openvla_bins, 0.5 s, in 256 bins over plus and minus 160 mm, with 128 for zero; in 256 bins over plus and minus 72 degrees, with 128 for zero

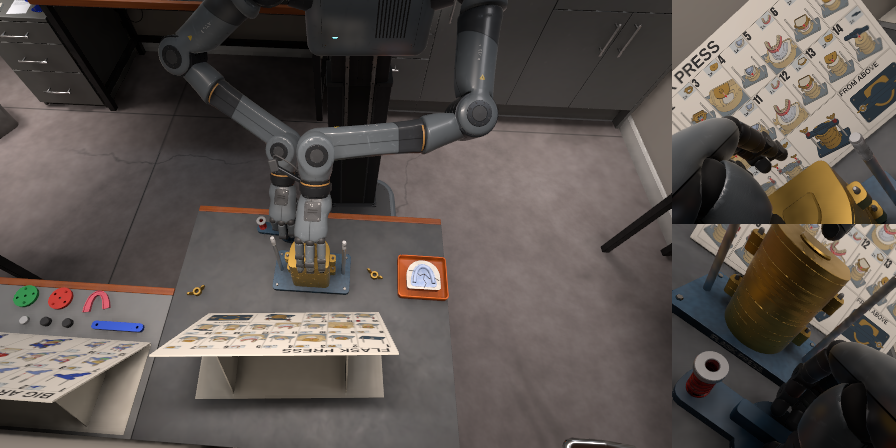R -121 8 1032, 1 52 86, -12 85 -51, 21, tips 17 28 124, 25 66 124, 6 64 125, -13 40 66. L -62 47 853, 0 50 86, 6 -86 50, 96, tips 17 11 123, 29 -104 124, 6 -105 125, -18 -104 121. Base. Camera 926, 0 -50 -86

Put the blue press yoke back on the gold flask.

128 128 128 128 128 128 28 128 129 127 128 123 128 128 124 128 128 128 128 128 128 128 128 128 128 255 128 128 128 128 128 128 128 128 128 128 128 128 128 128 128
